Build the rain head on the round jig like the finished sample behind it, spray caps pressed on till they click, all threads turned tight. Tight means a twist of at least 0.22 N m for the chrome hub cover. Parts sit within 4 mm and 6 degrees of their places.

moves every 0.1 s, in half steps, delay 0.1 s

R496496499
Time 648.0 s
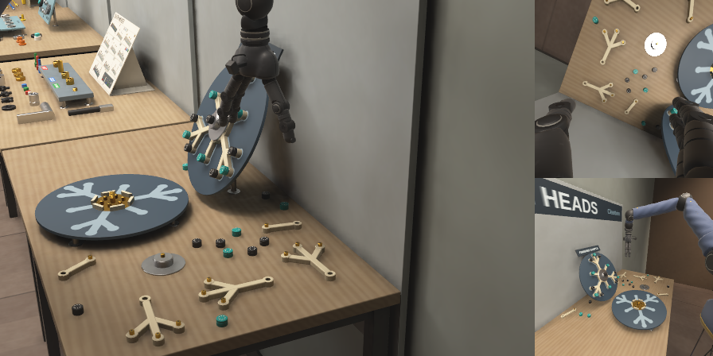C523 R495626627500600500425500566152t500408677i515590678m485590678e404517564

B495501503
B482503509
B467505517
B456506523
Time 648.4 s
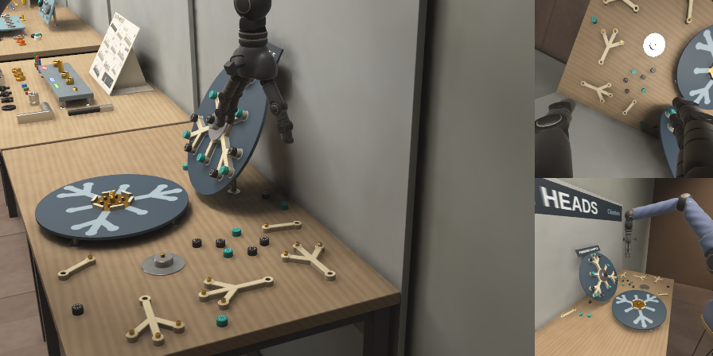C523 R490626629500600500423500564152t500408677i515590678m485590678e400517563

B451506525
B454506523
B464505519
B479503511
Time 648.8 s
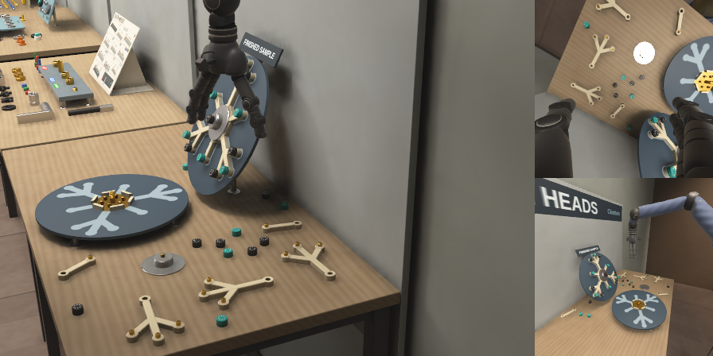C523 R476625631500600500419500559152t500408677i515590678m485590678e393517561

hold
hold
hold
hold
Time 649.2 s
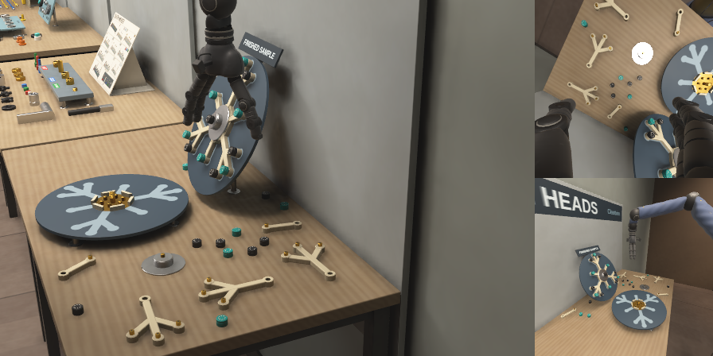C523 R476626632500600500419500558152t500408677i515590678m485590678e392517561

hold
hold
hold
hold
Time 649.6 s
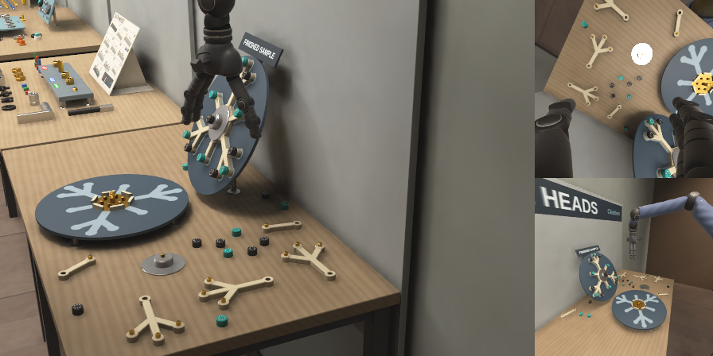C523 R476626632500600500419500558152t500408677i515590678m485590678e392517561

R503506505t500505500i500495500m500495500
R507512507t500512500i500488500m500488500
R503510505t500511500i500489500m500489500
Rt500510499i500490499m500490499
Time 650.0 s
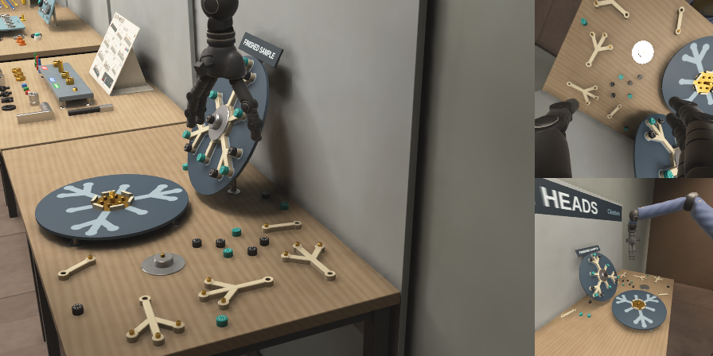C523 R477628633500600500419500558138t500419677i515579679m485579679e393518562

R496496499t500507499i500490499m500490499
Rt500506500i500489500m500489500
Rt500506500i500488500m500488500
Rt500507500i500488500m500488500
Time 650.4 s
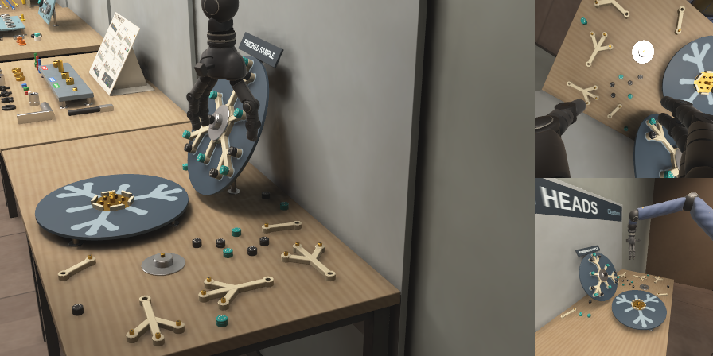C523 R477628633500600500419500558117t500427677i515567678m485567678e393518562

R496496499t500508500i500488500m500488500
R494494499t500508500i500488500m500488500
Rt500508500i500488500m500488500
Rt500509500i500488500m500488500
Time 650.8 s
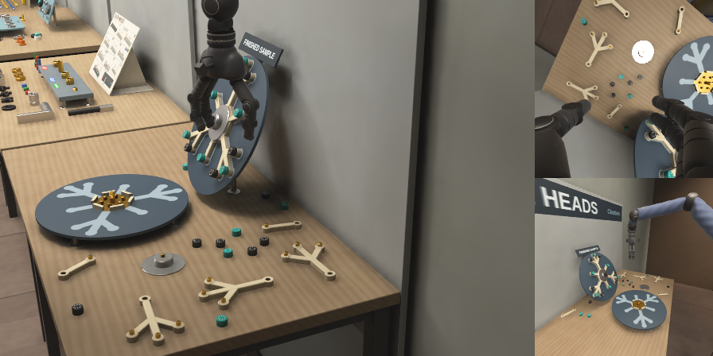C523 R477628633500600500419500558090t500438677i515550678m485550678e393518562

Rt500509500i500488500m500488500
Rt500510500i500488500m500488500
R496496499t500509500i500488500m500488500
R496490499t500511500i500488500m500488500
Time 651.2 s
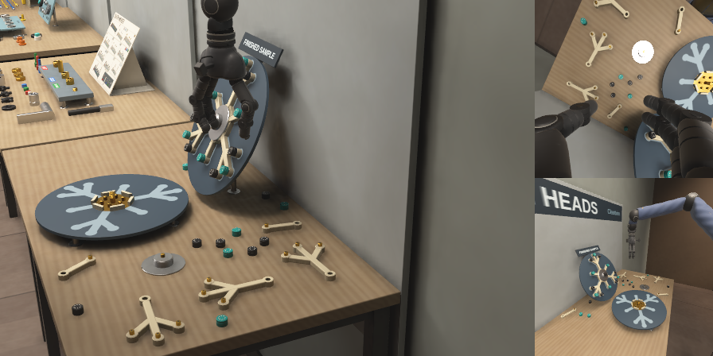C523 R477628633500600500419500558067t500448677i515538678m485538678e393518562

R496482499t500512500i500488500m500488500e507492503
R496472501t500512500i500495500m500495500e507480503
R496464501t500512500i500495500m500495500e507472503
R496458499t500512500e507468503
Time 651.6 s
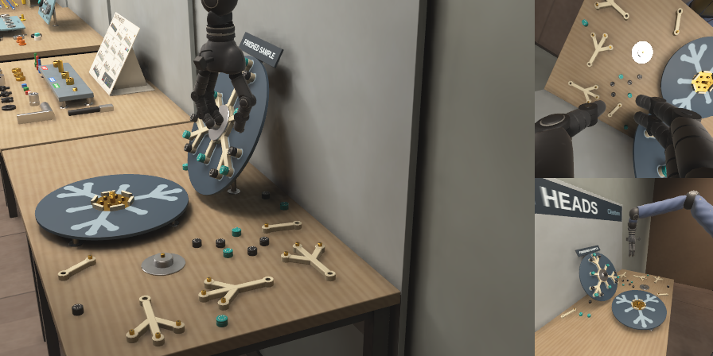C523 R477623633500600500419500558043t500462677i515528678m485528678e393513562

R496450499t500501500i500498500m500498500e505462505
R496444499t500508498i500492498m500492498e503458507
R496450499t500504500i500499500m500499500e505464505
R498454500t500508498i500496499m500496499e507466503
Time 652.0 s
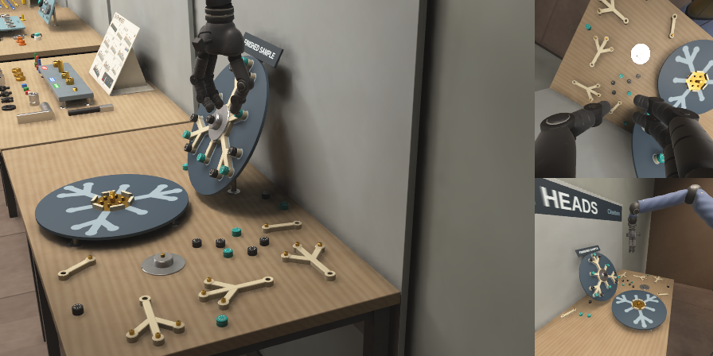C523 R476612633500600500419500558029t500471676i515523677m485523677e392504562

R498458500t500516495i500490497m500490497e507466503
R498456500t500501501i500503501m500503501e507464505
R496456499e507464503
R496454499e507462503
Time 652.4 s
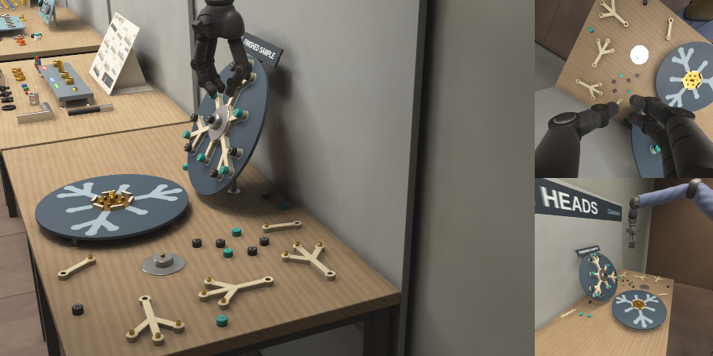C523 R477603633500600500419500558026t500475676i515524678m485524678e393495562

R496452499t500497501e507462503
R496450499i500501500m500501500e507462505
R496452499e507462503
R496454499e507462503
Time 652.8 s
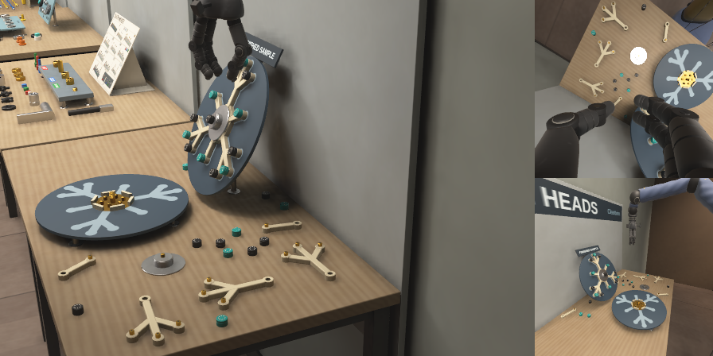C523 R477593633500600500419500558030t500473677i515526678m485526678e393486562

R496452499e507462505
R496454501e507464505
R496454501e507464505
R496454499e507462505
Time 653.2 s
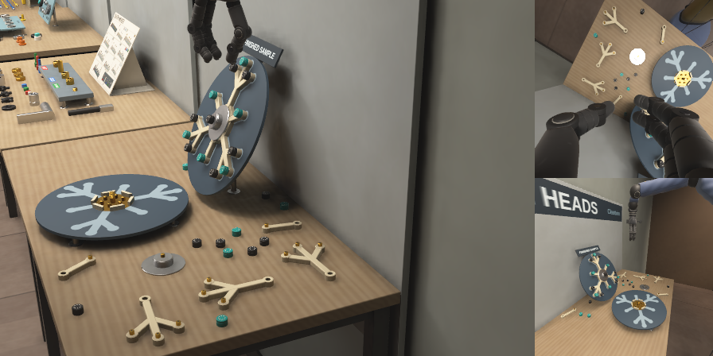C523 R477585633500600500419500558030t500473677i515526678m485526678e393476562

R496454499e507462503
R496454499e507462503
R496452499e507462503
R496452499e507462503
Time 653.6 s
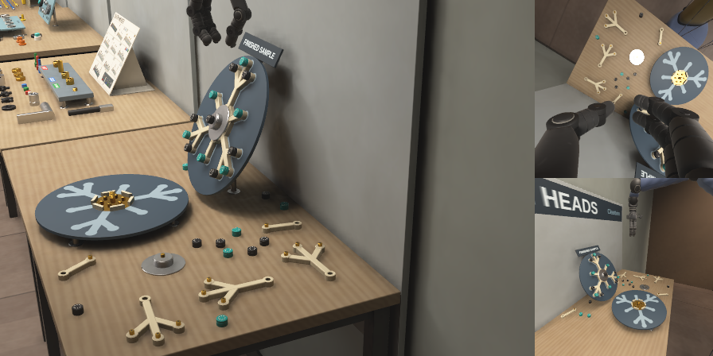C523 R477575633500600500419500558030t500473677i515526678m485526678e392467562

R496452499e507462503
R496452499e507462505
R496454499e507464505
R496458501e507466503
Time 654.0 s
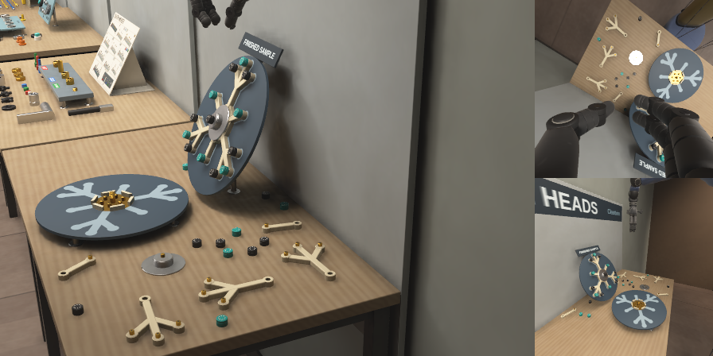C523 R477566633500600500419500558030t500473677i515526678m485526678e392458562

R496464501e510470502
R496472499e512476502
R494484499e509488504
R494492499
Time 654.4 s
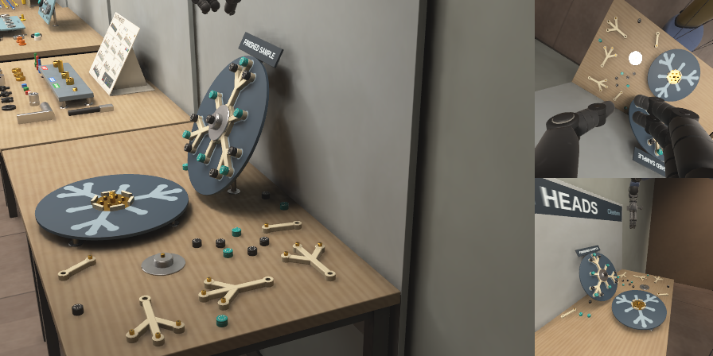C523 R477562633500600500419500558030t500473677i515526678m485526678e393451562

hold
hold
hold
R496496499
R494506497500502500500
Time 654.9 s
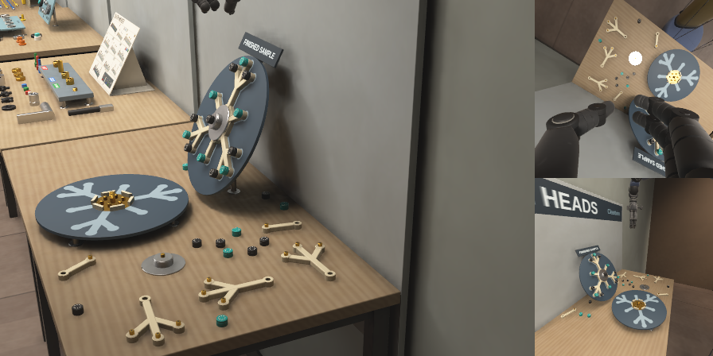C523 R477562633500600500419500558030t500473677i515526678m485526678e393451562

R490524490498506500500
R483550482496512499500e514522490
R478574475496518497500e515528485
R468594474496522497500e518538479
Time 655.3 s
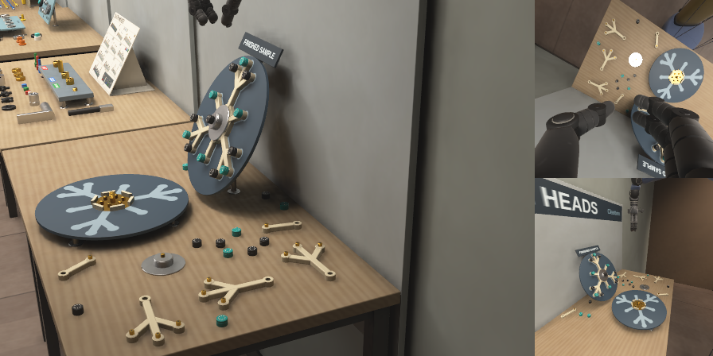C523 R474572630500600498424502565030t500473677i515526678m485526678e394455559

R457610471496524497500e521548474
R444622473496528497500e522554472
R431630477498530498500e522558470
R422630481500532498500e522562470
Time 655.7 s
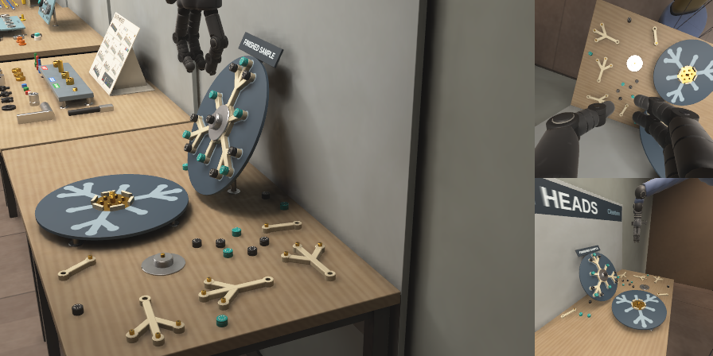C523 R462602624501600495441505580030t500473677i515526678m485526678e398465552

R417622488502532498500e520562469
R409614495502530498500e520562471
R409600499504528499500e517558475
R416582502506524501500e515552476
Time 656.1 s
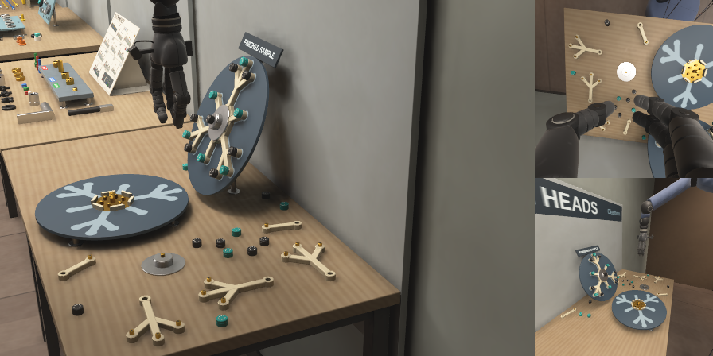C523 R446624623501600497458504591030t500473677i515526678m485526678e401476546

R428564504506520501500e512544482
R442546505504516501500
R458528504504510501500
R477510502502506500500
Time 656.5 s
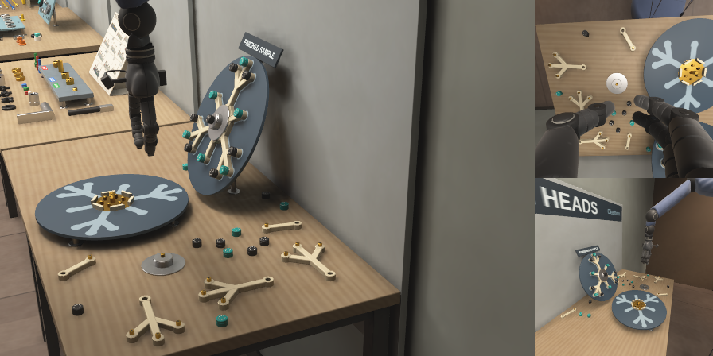C523 R434635624501600500469501595030t500473677i515526678m485526678e403483543

R490500500
hold
hold
R499512482500486500500
